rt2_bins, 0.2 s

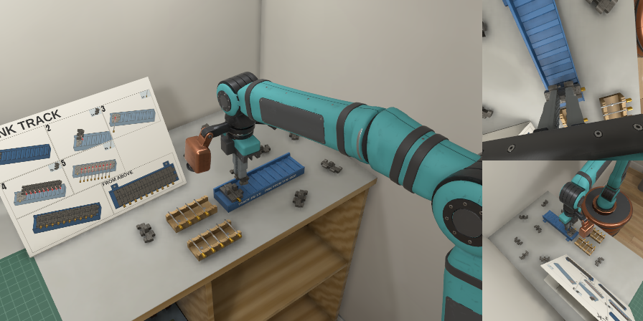R 697 232 89, 1 0 -100, -98 -20 -1, 11. Camera -108 496 824, 73 -24 -64, -32 -95 0

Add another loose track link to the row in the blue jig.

0 130 126 119 129 129 134 255
